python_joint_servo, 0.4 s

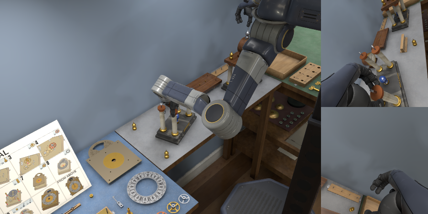R joints 90 85 -106 120 44 -59 65, 416 -363 1133, 0 0 -100, 93 -36 0, 42, tips 14 18 124, 24 75 125, 6 75 125, -10 40 66, -22 39 59. L joints 81 56 -103 88 88 -55 -60, 424 256 991, 0 0 -100, -46 89 -1, 27, tips 16 -25 124, 24 -67 125, 6 -67 125, -10 -42 56, -22 -42 51. Torso joints 795. Base. Camera -210 1108 1889, 49 -60 -63, -80 -59 -7
right.servo_j([1.569, 1.476, -1.842, 2.089, 0.764, -1.037, 1.132])
right.gripper.move(0.042)
right.move_thumb(0.014, 0.018, 0.124)
right.move_index(0.024, 0.075, 0.125)
right.move_middle(0.006, 0.075, 0.125)
right.move_ring(-0.010, 0.040, 0.066)
right.move_little(-0.022, 0.039, 0.059)
left.servo_j([1.410, 0.969, -1.804, 1.542, 1.530, -0.962, -1.055])
left.gripper.move(0.027)
left.move_thumb(0.016, -0.025, 0.124)
left.move_index(0.024, -0.067, 0.125)
left.move_middle(0.006, -0.067, 0.125)
left.move_ring(-0.010, -0.042, 0.056)
left.move_little(-0.022, -0.042, 0.051)
torso.move(0.795)
base.move(0.000, 0.000, 0.000)

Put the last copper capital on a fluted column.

right.move_thumb(0.015, 0.018, 0.124)
right.move_ring(-0.010, 0.041, 0.065)
left.servo_j([1.410, 0.968, -1.805, 1.542, 1.528, -0.960, -1.054])
left.gripper.move(0.036)
left.move_thumb(0.016, -0.020, 0.125)
left.move_index(0.024, -0.072, 0.125)
left.move_middle(0.006, -0.072, 0.125)
left.move_ring(-0.011, -0.042, 0.056)
